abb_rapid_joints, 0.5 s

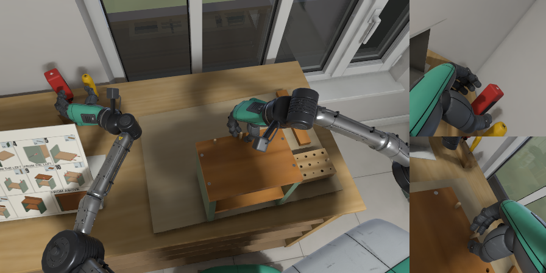R joints 88 25 -65 105 70 -81 32, 462 53 250, -1 0 -100, 71 70 0, 16, tips 15 31 124, 24 62 125, 6 63 125, -10 40 66, -21 39 59. L joints 54 54 -49 85 -17 -83 162, 645 522 227, 89 40 -21, 38 -92 -13, 52, tips 15 -13 124, 21 -80 125, 4 -81 125, -13 -81 121, -27 -82 109. Torso joints 278. Base. Camera 98 175 880, 50 -3 -87, -6 -100 1
T_ROB_R: MoveAbsJ [88.5,25.4,-65.1,105.5,70.2,-81.5,31.7], vmax, fine, tool0;
T_ROB_R: g_MoveTo 16.2;
T_ROB_R: Set_thumb [15.3,31.4,124.2];
T_ROB_R: Set_index [23.9,62.3,125.3];
T_ROB_R: Set_middle [6.0,62.9,125.2];
T_ROB_R: Set_ring [-9.6,40.5,65.6];
T_ROB_R: Set_little [-21.2,39.4,59.2];
T_ROB_L: MoveAbsJ [54.3,54.2,-48.7,85.1,-17.4,-82.8,161.8], vmax, fine, tool0;
T_ROB_L: g_MoveTo 52.0;
T_ROB_L: Set_thumb [15.3,-13.3,124.2];
T_ROB_L: Set_index [20.6,-80.0,125.4];
T_ROB_L: Set_middle [4.0,-80.6,125.3];
T_ROB_L: Set_ring [-12.9,-80.8,121.4];
T_ROB_L: Set_little [-27.0,-82.2,109.3];
Set_torso [277.9];
Set_base [0.0,0.0,0.0];

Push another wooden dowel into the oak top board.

T_ROB_R: MoveAbsJ [90.8,22.9,-63.9,101.6,71.7,-83.1,30.4], vmax, fine, tool0;
T_ROB_R: Set_thumb [15.3,31.1,124.3];
T_ROB_R: Set_index [23.9,62.8,125.4];
T_ROB_R: Set_middle [5.9,63.1,125.2];
T_ROB_R: Set_ring [-9.8,40.2,64.9];
T_ROB_R: Set_little [-21.0,39.4,59.3];
T_ROB_L: MoveAbsJ [54.4,54.1,-48.7,84.9,-17.5,-82.8,161.8], vmax, fine, tool0;
T_ROB_L: g_MoveTo 52.1;
T_ROB_L: Set_thumb [15.2,-13.4,124.2];
T_ROB_L: Set_index [20.7,-79.8,125.4];
T_ROB_L: Set_middle [3.8,-80.5,125.0];
T_ROB_L: Set_ring [-12.9,-81.0,121.4];
T_ROB_L: Set_little [-27.0,-82.0,109.3];
Set_base [0.1,0.0,0.0];
